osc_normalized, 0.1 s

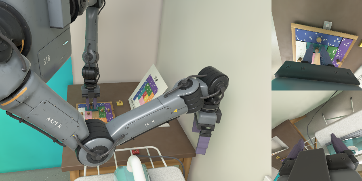R 526 4 274, 0 0 -100, 0 -100 0, 94. L 42 486 30, 0 0 -100, 96 30 0, 27. Base. Camera 354 -618 782, -6 87 -49, 99 10 6

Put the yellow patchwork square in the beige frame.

[0.000, 0.000, 0.000, 0.000, 0.000, 0.000, -1.00, 0.013, 0.009, 0.064, 0.000, 0.000, 0.000, 0.42, 0.000, 0.000, 0.000]
